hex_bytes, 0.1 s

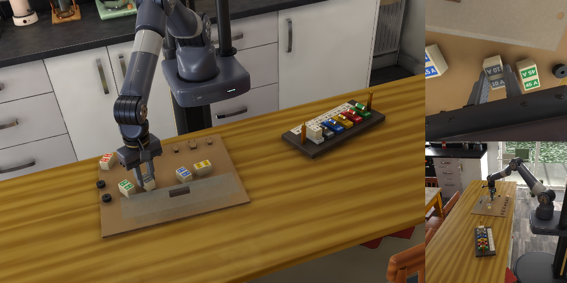R -258 781 933, -1 100 0, -77 -1 -64, 26. Base. Camera 823, -5 58 81, 100 9 0

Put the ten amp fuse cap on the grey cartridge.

84175278A800800800FFF800800800
